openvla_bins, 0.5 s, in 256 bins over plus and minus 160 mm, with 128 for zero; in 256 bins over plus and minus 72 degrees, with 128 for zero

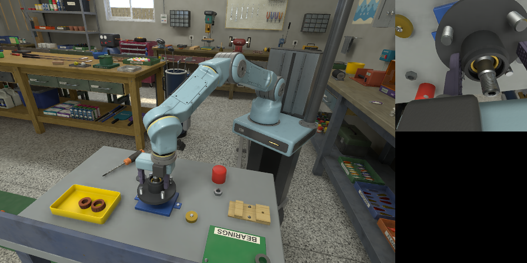R -98 155 616, -5 89 46, -97 -15 18, 66. Camera 505, 3 -89 -46

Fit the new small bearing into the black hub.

134 106 115 128 128 128 232
